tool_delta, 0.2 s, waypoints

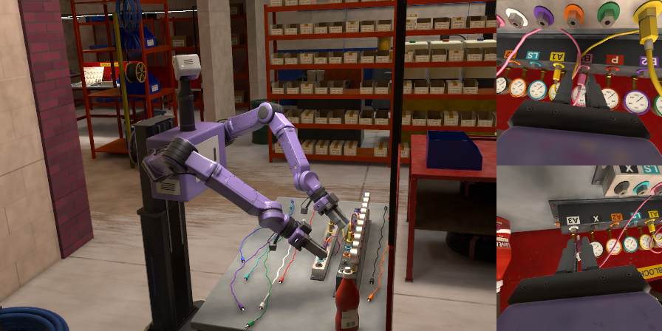R 201 730 1440, 76 64 -2, 4 -1 100, 13. L 321 752 1712, 62 69 -38, 54 -1 84, 27. Base. Camera 859, -1 29 96, 100 5 0

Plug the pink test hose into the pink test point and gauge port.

R500499500500500500487 L500500500 B500500500
